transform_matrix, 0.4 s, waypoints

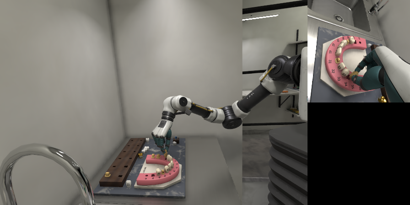R 485 -352 98, 0 0 -100, 79 62 0, 0, tips 16 37 125, 16 58 125, 7 45 63, -10 43 56, -22 42 50. Base. Camera 663 427 486, -18 -96 -19, -98 20 -9
matrix: -0.616 0.788 -0.001 0.485 0.788 0.616 0.004 -0.352 0.004 0.002 -1.000 0.098; gripper: 0.000; thumb: 0.016 0.037 0.125; index: 0.016 0.058 0.125; middle: 0.007 0.045 0.063; ring: -0.010 0.043 0.056; little: -0.022 0.042 0.050
base: 0.000 0.000 0.000

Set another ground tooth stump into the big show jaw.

matrix: -0.587 0.810 0.000 0.485 0.810 0.587 0.004 -0.352 0.003 0.003 -1.000 0.097; thumb: 0.017 0.048 0.121; index: 0.018 0.048 0.122; little: -0.021 0.042 0.050
